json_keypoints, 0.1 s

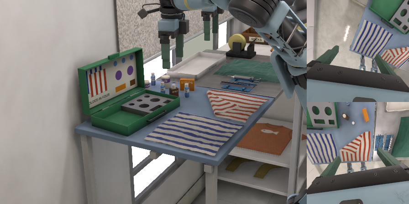R 439 -133 261, 0 0 -100, 0 -100 0, 110. L 442 300 288, 0 0 -100, 0 -100 0, 110. Base. Camera 22 1523 668, 34 -86 -37, -93 -36 -4
{"right": {"points": [438.8, -132.7, 381.2, 438.9, -67.6, 261.3, 438.9, -197.6, 261.2]}, "left": {"points": [441.8, 300.1, 408.3, 442.0, 235.2, 288.3, 441.8, 365.2, 288.4]}, "base": [0.0, 0.0, 0.000]}

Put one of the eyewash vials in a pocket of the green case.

{"right": {"points": [439.5, -132.5, 381.1, 439.4, -67.5, 261.1, 439.5, -197.5, 261.1]}, "left": {"points": [442.3, 300.5, 408.3, 442.4, 235.4, 288.3, 442.3, 365.4, 288.2]}, "base": [5.1, 29.2, -0.034]}
